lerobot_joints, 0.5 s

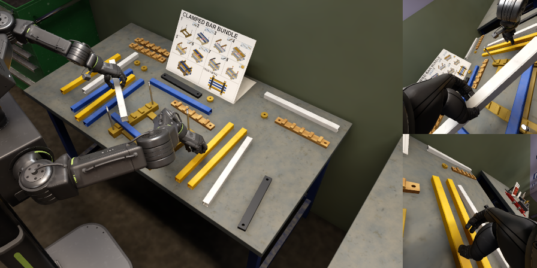R joints 97 27 -126 89 60 -72 119, 594 -191 72, 0 -1 -100, 71 -70 1, 33, tips 13 17 104, 20 62 105, 6 62 105, -9 34 55, -18 33 49. L joints 119 57 -120 124 67 -50 53, 495 169 222, 5 2 -100, -91 41 -3, 20, tips 12 -24 104, 19 -57 105, 4 -57 105, -9 -36 47, -19 -35 43. Torso joints 721. Base. Camera 54 -912 1190, 41 52 -75, 77 -64 -2
{"right_j1.pos": 97.3, "right_j2.pos": 26.6, "right_j3.pos": -125.7, "right_j4.pos": 88.7, "right_j5.pos": 59.7, "right_j6.pos": -71.9, "right_j7.pos": 119.3, "right_grip.pos": 41, "right_thumb_x.pos": 12.6, "right_thumb_y.pos": 16.8, "right_thumb_z.pos": 104.1, "right_index_x.pos": 20.3, "right_index_y.pos": 62.2, "right_index_z.pos": 105.0, "right_middle_x.pos": 5.6, "right_middle_y.pos": 61.9, "right_middle_z.pos": 105.4, "right_ring_x.pos": -8.6, "right_ring_y.pos": 34.0, "right_ring_z.pos": 55.3, "right_little_x.pos": -17.9, "right_little_y.pos": 33.3, "right_little_z.pos": 49.4, "left_j1.pos": 118.6, "left_j2.pos": 57.2, "left_j3.pos": -120.3, "left_j4.pos": 124.5, "left_j5.pos": 67.0, "left_j6.pos": -50.0, "left_j7.pos": 52.7, "left_grip.pos": 25, "left_thumb_x.pos": 12.3, "left_thumb_y.pos": -24.2, "left_thumb_z.pos": 104.0, "left_index_x.pos": 19.4, "left_index_y.pos": -56.7, "left_index_z.pos": 104.9, "left_middle_x.pos": 4.5, "left_middle_y.pos": -56.8, "left_middle_z.pos": 105.4, "left_ring_x.pos": -8.9, "left_ring_y.pos": -36.0, "left_ring_z.pos": 47.2, "left_little_x.pos": -18.6, "left_little_y.pos": -35.0, "left_little_z.pos": 42.5, "t1.pos": 720.8, "forward.pos": 0.0, "left.pos": 0.0, "turn_left.pos": 0.0}

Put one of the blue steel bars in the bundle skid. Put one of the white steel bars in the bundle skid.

{"right_j1.pos": 89.8, "right_j2.pos": 24.3, "right_j3.pos": -123.5, "right_j4.pos": 55.7, "right_j5.pos": 71.5, "right_j6.pos": -72.1, "right_j7.pos": 111.8, "right_grip.pos": 40, "right_thumb_x.pos": 12.8, "right_thumb_y.pos": 17.3, "right_thumb_z.pos": 104.1, "right_index_x.pos": 20.2, "right_index_y.pos": 61.5, "right_index_z.pos": 105.0, "right_middle_x.pos": 5.6, "right_middle_y.pos": 61.4, "right_middle_z.pos": 105.4, "right_ring_x.pos": -8.7, "right_ring_y.pos": 33.5, "right_ring_z.pos": 55.4, "right_little_x.pos": -18.3, "right_little_y.pos": 33.3, "right_little_z.pos": 48.7, "left_j1.pos": 102.9, "left_j2.pos": 31.4, "left_j3.pos": -118.0, "left_j4.pos": 121.7, "left_j5.pos": 37.5, "left_j6.pos": -72.2, "left_j7.pos": 104.4, "left_grip.pos": 6, "left_thumb_x.pos": 13.3, "left_thumb_y.pos": -41.9, "left_thumb_z.pos": 98.2, "left_index_x.pos": 18.6, "left_index_y.pos": -48.1, "left_index_z.pos": 103.0, "left_middle_x.pos": 4.8, "left_middle_y.pos": -49.2, "left_middle_z.pos": 102.4, "left_ring_x.pos": -9.1, "left_ring_y.pos": -36.2, "left_ring_z.pos": 47.1, "left_little_x.pos": -18.3, "left_little_y.pos": -35.0, "left_little_z.pos": 42.5, "t1.pos": 721.5, "forward.pos": 0.1, "left.pos": 0.0, "turn_left.pos": 0.0}
